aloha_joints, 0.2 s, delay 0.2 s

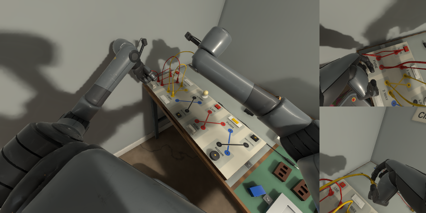R joints 72 19 -59 84 28 -77 92, 690 107 993, 19 33 -92, 97 -21 12, 0, tips 17 34 107, 25 56 109, 6 45 63, -14 43 56. L joints 13 44 4 115 61 -98 103, 559 281 902, 9 -79 -60, -37 -59 72, 9, tips 17 -28 108, 26 -65 109, 6 -43 75, -13 -40 67. Torso joints 581. Base. Head 28 52. Camera 131 16 1331, 53 30 -79, 47 -88 -2
[0.221, 0.773, 0.065, 2.005, 1.072, -1.711, 1.790, 0.10, 0.017, -0.028, 0.108, 0.026, -0.065, 0.109, 0.006, -0.043, 0.075, -0.013, -0.040, 0.067, 1.253, 0.336, -1.023, 1.467, 0.492, -1.351, 1.599, 0.00, 0.017, 0.034, 0.107, 0.025, 0.056, 0.109, 0.006, 0.045, 0.063, -0.014, 0.043, 0.056, 0.581, 0.000, 0.000, 0.000, 0.490, 0.908]

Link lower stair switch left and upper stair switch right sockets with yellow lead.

[0.221, 0.773, 0.064, 2.005, 1.072, -1.710, 1.791, 0.10, 0.017, -0.028, 0.108, 0.025, -0.065, 0.109, 0.006, -0.043, 0.075, -0.013, -0.040, 0.066, 1.155, 0.311, -0.958, 1.599, 0.384, -1.433, 1.879, 0.00, 0.018, 0.037, 0.106, 0.025, 0.053, 0.107, 0.006, 0.045, 0.063, -0.013, 0.042, 0.057, 0.581, 0.000, 0.000, 0.000, 0.489, 0.908]
